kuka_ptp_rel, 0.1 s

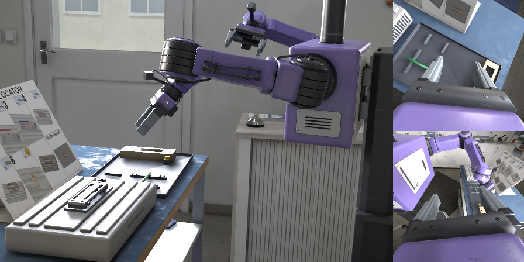R joints 142 93 58 122 136 87 -103, 356 -205 1220, -9 94 -32, 96 17 22, 94. L joints 101 23 74 101 25 109 75, 569 94 993, 55 33 -77, 51 -86 -1, 71. Torso joints 766. Camera -156 1518 1364, 35 -91 -23, -93 -37 2

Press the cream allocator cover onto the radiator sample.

L: PTP_REL {A1 -1.44, A2 -2.68, A3 0.19, A4 -2.50, A5 -0.19, A6 -2.51, A7 -1.01}
L: GRIP(73.6)
